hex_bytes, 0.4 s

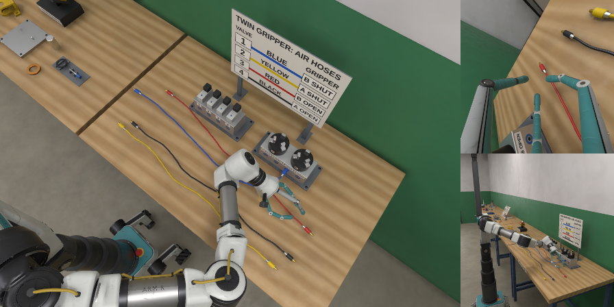R 241 1048 211, 69 61 -39, -52 79 31, 44, tips 0 -29 199, 24 14 199, -25 14 200. Camera 1998, 0 92 38, 100 -1 0

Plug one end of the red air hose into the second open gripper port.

8E57A89CA7F79C6953C07800800800800800800800800800
